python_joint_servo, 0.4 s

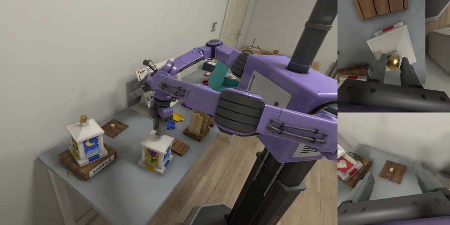R joints 110 91 57 126 -131 -58 -96, 537 -398 229, 77 -14 -62, -18 -98 0, 90. L joints 101 -7 72 74 81 89 -107, 452 -124 190, 0 0 -100, -39 92 0, 33. Torso joints 818. Base. Camera 597 514 694, -22 -81 -53, -97 20 11
right.servo_j([1.913, 1.588, 0.993, 2.197, -2.278, -1.014, -1.674])
right.gripper.move(0.090)
left.servo_j([1.768, -0.117, 1.248, 1.296, 1.409, 1.552, -1.859])
left.gripper.move(0.033)
torso.move(0.818)
base.move(0.000, 0.000, 0.000)

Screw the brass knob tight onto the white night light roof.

left.servo_j([1.737, -0.105, 1.283, 1.297, 1.356, 1.584, -0.827])
